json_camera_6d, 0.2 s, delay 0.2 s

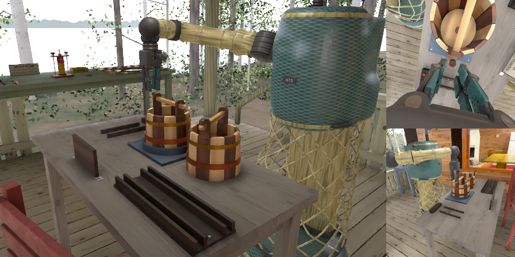R -174 -179 1298, -1 94 33, -78 20 -59, 28. Base. Camera 1271, 1 -95 -32
{"arm": {"position": [-0.174, -0.179, 1.298], "rotation": [0.626, 0.261, -0.735, -0.780, 0.197, -0.594], "gripper": 0.028}, "base": [0.000, 0.000, 0.000]}

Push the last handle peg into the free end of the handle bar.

{"arm": {"position": [-0.173, -0.204, 1.314], "rotation": [0.626, 0.261, -0.735, -0.780, 0.197, -0.594], "gripper": 0.028}, "base": [0.000, 0.000, 0.000]}
